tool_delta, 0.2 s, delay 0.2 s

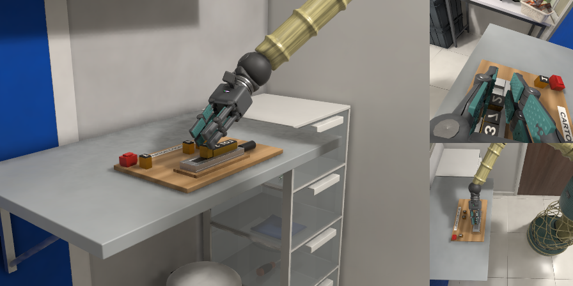R -26 310 1119, -53 55 -65, -77 1 64, 23. Camera 402, 0 28 96, 100 1 0

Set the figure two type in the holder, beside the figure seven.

R489501504500500500477
